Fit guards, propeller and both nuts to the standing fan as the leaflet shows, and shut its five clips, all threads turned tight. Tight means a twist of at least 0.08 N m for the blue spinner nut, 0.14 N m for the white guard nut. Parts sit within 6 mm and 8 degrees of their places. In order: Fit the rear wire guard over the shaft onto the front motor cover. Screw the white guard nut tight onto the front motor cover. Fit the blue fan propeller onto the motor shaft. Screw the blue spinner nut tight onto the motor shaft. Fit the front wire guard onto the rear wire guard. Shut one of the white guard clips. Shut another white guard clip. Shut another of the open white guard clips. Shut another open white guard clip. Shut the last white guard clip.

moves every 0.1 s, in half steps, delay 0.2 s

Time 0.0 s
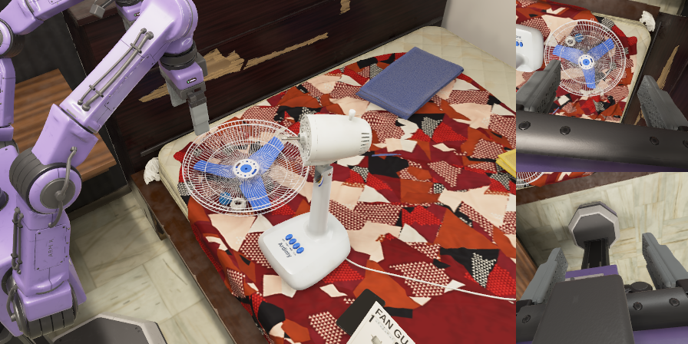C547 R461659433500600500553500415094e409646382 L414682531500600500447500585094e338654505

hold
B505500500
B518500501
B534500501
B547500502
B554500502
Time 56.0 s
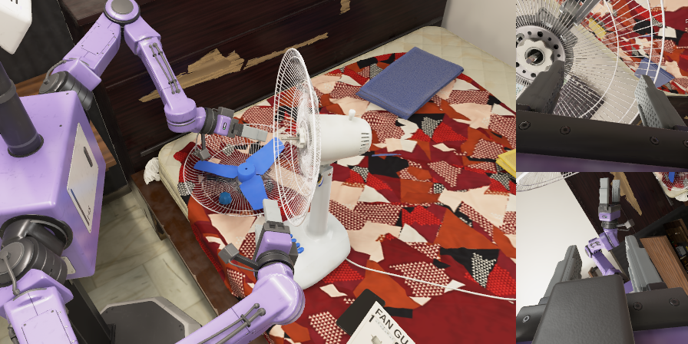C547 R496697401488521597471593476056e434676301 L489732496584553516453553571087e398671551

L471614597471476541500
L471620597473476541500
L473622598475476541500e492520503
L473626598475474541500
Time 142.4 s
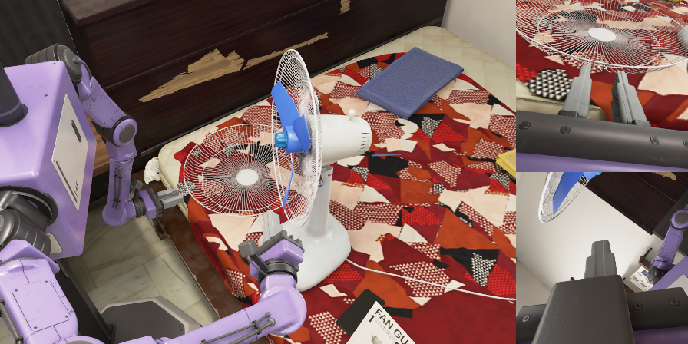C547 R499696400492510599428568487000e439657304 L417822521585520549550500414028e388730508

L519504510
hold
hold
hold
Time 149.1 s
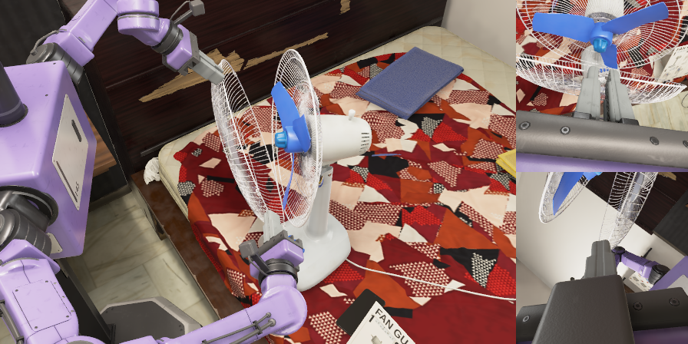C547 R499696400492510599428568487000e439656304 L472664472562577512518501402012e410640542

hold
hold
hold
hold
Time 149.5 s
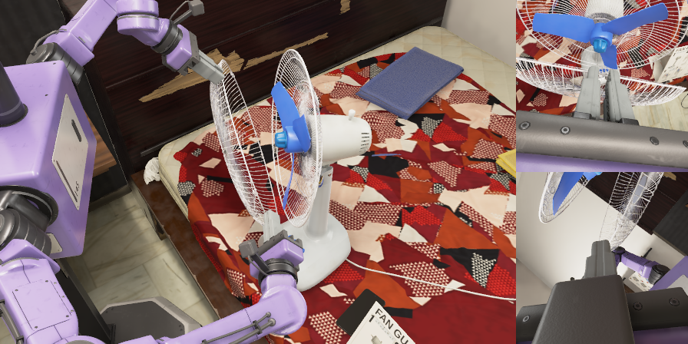C547 R499696400492510599428568487000e439656304 L472664472563577512518501402012e410640542

hold
L496498500
hold
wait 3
R512504515495508489500 L514502504500500500500
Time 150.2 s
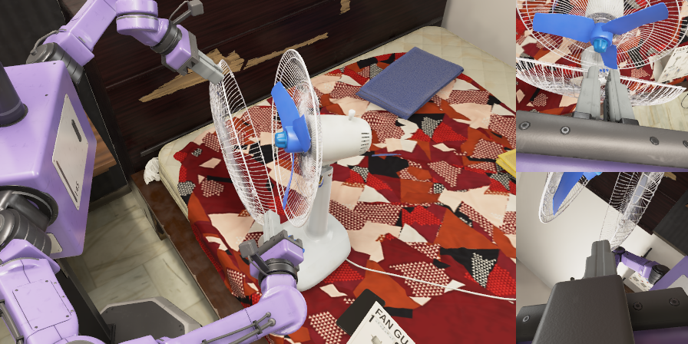C547 R499696400492510599428568487000e439656304 L472664472563577512518501402012e410640543

R524508533492518479500 L531504510500500502500
R533510546485524468500 L553502514499500506500
R537512548482528464500 L566496518497500512500
R535510544480530462500 L575490516496500516500
R532510540478530461500 L577488515496500518500
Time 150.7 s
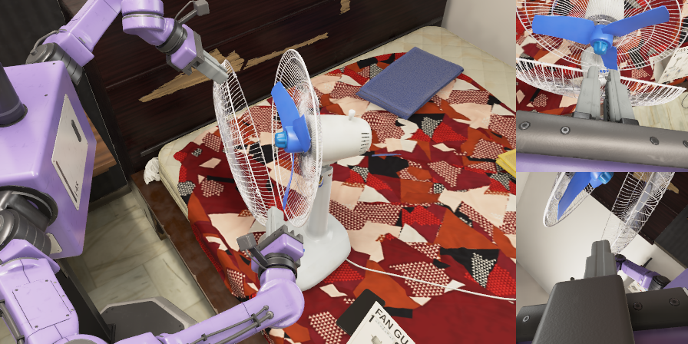C547 R501696403498513599431572489000e439656304 L474665472562577512518501402012e411641542

R526508535478530461500 L579486513496498518500
R522508533476530461500 L579488513496498518500
R521506531476528461500 L581490515496498520500
R519504528476528463500 L581492517496500520500
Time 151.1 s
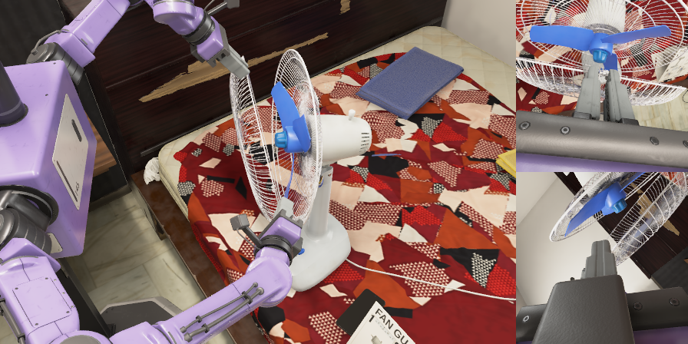C547 R507698410518522596447584490000e440655305 L487664475554584511518501402012e416640539

R517504526476528463500 L583494517496500520500e545496457
R515502526474530463500 L581496515496500518500
R513500524474530463500 L579500515496498518500
R514498522474530463500 L573502512496498516500
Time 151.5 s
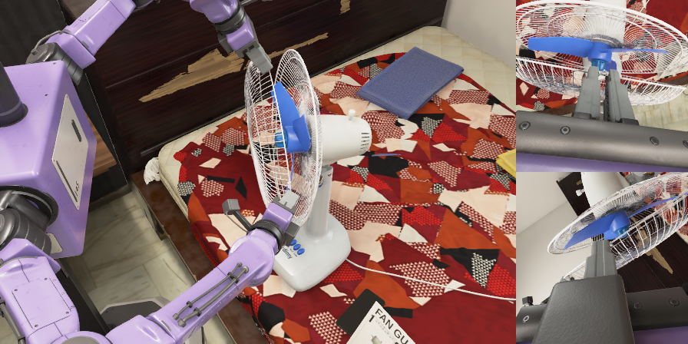C547 R510699415537528589463592486000e440656305 L499663478544589509519501402012e422638533

R516498520474530463500 L559502511496498514500
R520498518474530465500 L545500509497500510500
R524498517474528467500 L534500506497500508500
R529500513475526471500 L526500505
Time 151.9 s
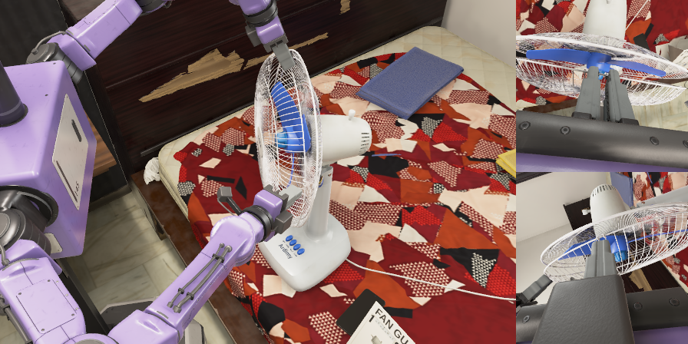C547 R513700419556531577479595477000e442660306 L511663480535593507520501402012e429638525

R523498511482520478500
L508498501500500502500
hold
hold
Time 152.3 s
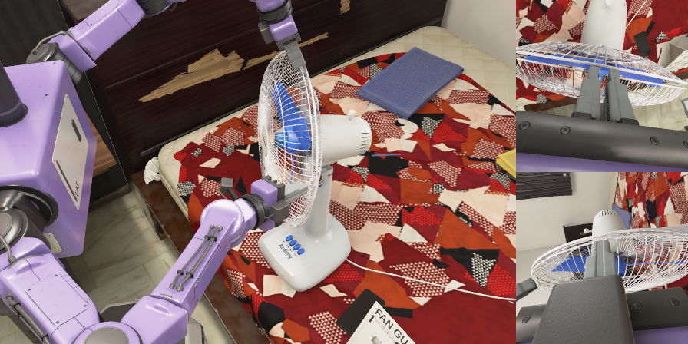C547 R517700421570530564491594467000e447660311 L516664481531595506519500402012e432637521

hold
R498498500
hold
hold
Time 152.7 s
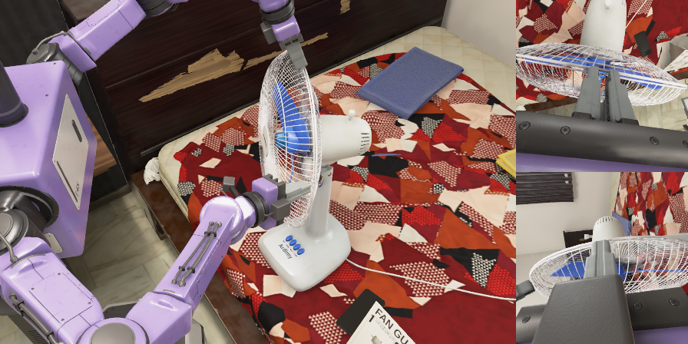C547 R517700422573529562492594466000e448660312 L517664481531595506519500402012e432637521

R512502503
R523504509500502500500
R531506510
R531506510
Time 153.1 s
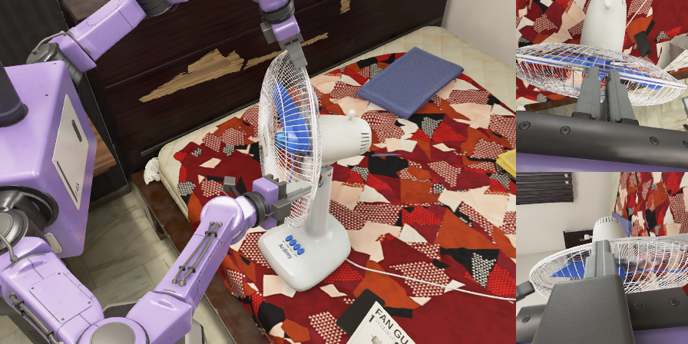C547 R518700422573529562492594466000e448660312 L517664481531595506519500402012e432637521

R525504507
R521504506
R520502504
R517504508
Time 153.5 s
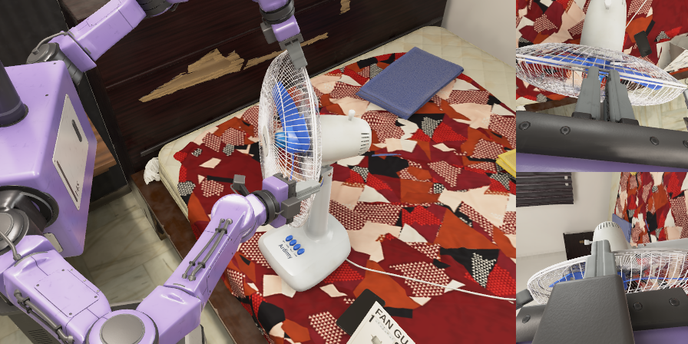C547 R523701423573529562492594466000e450661315 L517664481531595506519500402012e432637521

R515504512
R513504512
R509502511
R507502511
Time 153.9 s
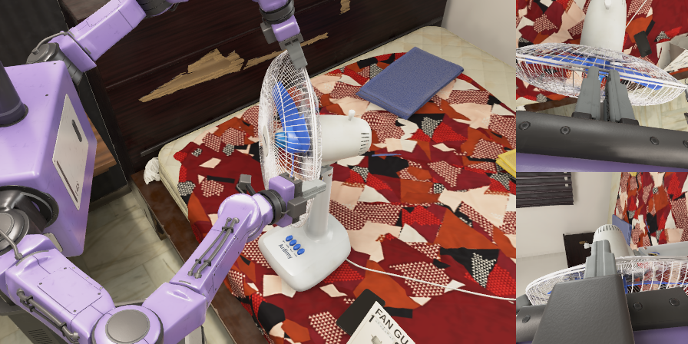C547 R526701424573529562492594466000e452661317 L517664481531595506519500402012e432637521

hold
hold
hold
hold
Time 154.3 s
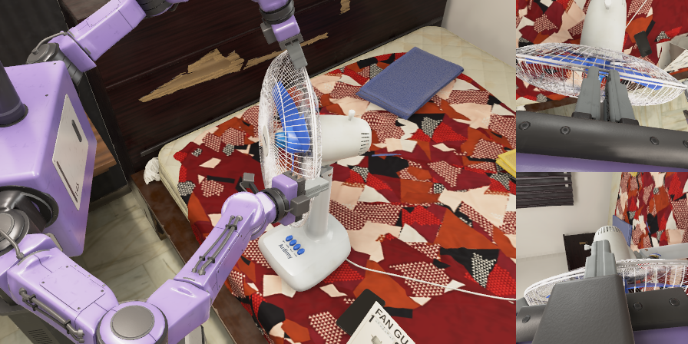C547 R527702425573529561492594466000e453661319 L517664481531595506519500402012e432637521

R498500502
hold
R496498500 L498498502500500500511
R487494488
R475488473 L496494502
R457482455504502500500 L492480499
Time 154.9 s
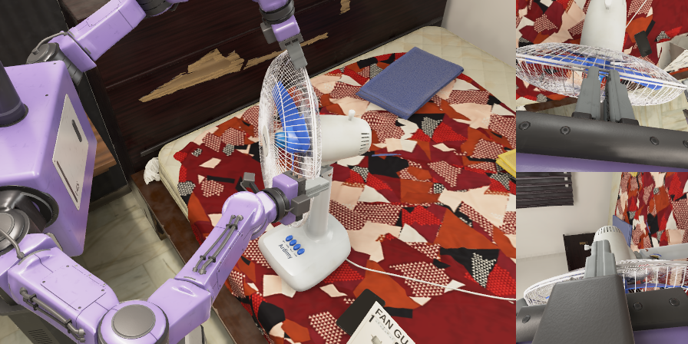C547 R528702426573529561492594466000e453661319 L517664481531595506519500402014e432637521

R444484441510504501500 L486462496500500498500
R444510443524508505500 L487458494504498484500
R451542452535510508500 L487468492505498470500
R459576471543512511500 L491486495507498457500
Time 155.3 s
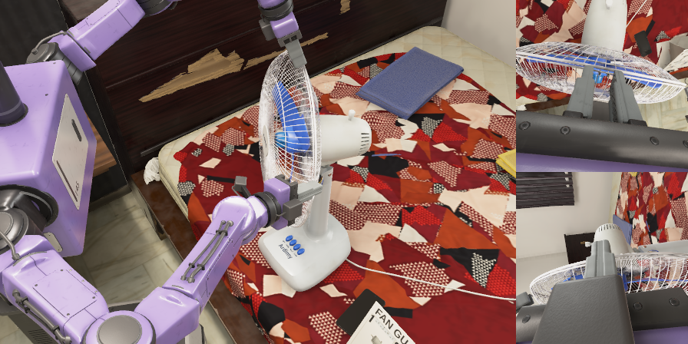C547 R522700421574528561491594467000e449661313 L516661481531595506519500402023e431636520

R465600490547514511500 L490500497508500449500
R467616508549512512500 L488508501508502447500
R466622520551512512500 L486508498508502447500
R463622528551510510500 L488504499508502447500
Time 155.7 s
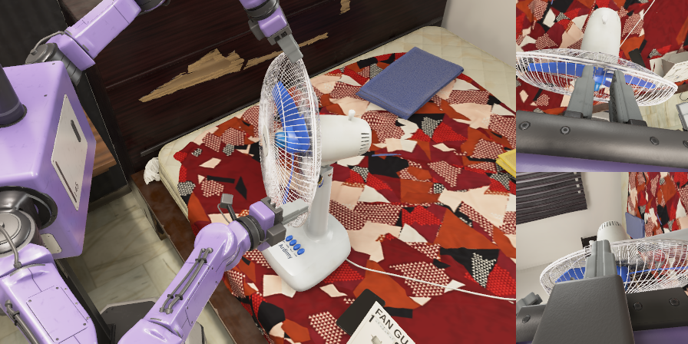C547 R516709414576520562485598487000e442672307 L514658480548587510520500402023e427637527

R460620536551510510500 L494500499512508449500
R457618541551510508500 L498498500536532468500
R456616549553508508500 L500500500566558489500e480498516
R458614554554508506500 L500500500594578507500
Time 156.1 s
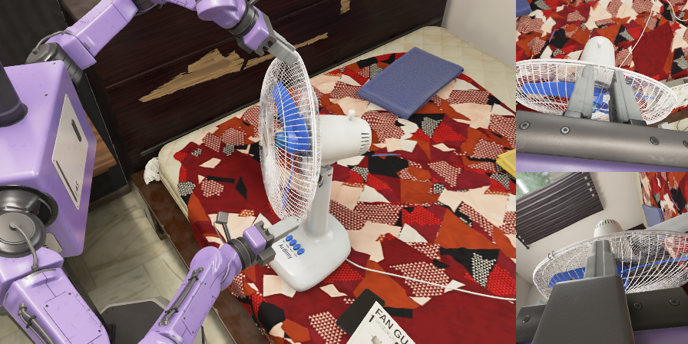C547 R511728418579509560479597514000e442688312 L512659480570570513519500402023e421642535

R459610556554508506500e485606595 L500500500607588514500
R461604558552508504500 L500498500613592519500
R463600560552506504500 L500498500615592519500
R473594563552506504500 L498498502615592519500
